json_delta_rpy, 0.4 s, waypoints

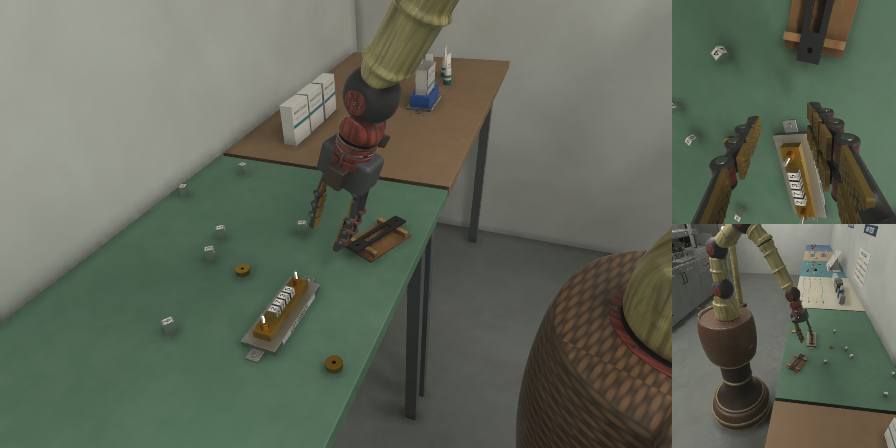R 565 97 107, 34 7 -94, -92 -18 -34, 50. Base. Camera 5 574 618, 62 -54 -57, -69 -72 -7

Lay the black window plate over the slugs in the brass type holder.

{"arm": {"position": {"x": 7.9, "y": -128.6, "z": -36.4}, "rotation": {"roll": -3.9, "pitch": 17.7, "yaw": -13.3}}}
